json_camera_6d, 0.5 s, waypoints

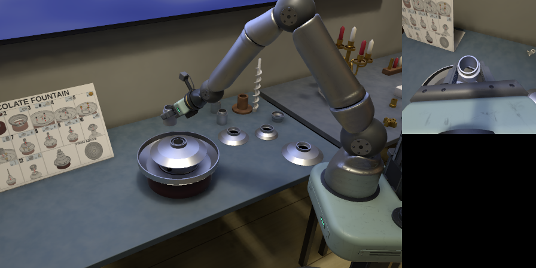R -114 -76 1316, -67 27 69, 55 -44 70, 48. Base. Camera 874, 1 -84 -54
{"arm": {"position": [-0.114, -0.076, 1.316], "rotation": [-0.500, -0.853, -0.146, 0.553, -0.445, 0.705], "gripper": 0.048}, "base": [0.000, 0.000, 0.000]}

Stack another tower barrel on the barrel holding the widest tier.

{"arm": {"position": [-0.081, -0.025, 1.239], "rotation": [-0.521, -0.837, -0.171, 0.508, -0.464, 0.725], "gripper": 0.035}, "base": [0.000, 0.000, 0.000]}
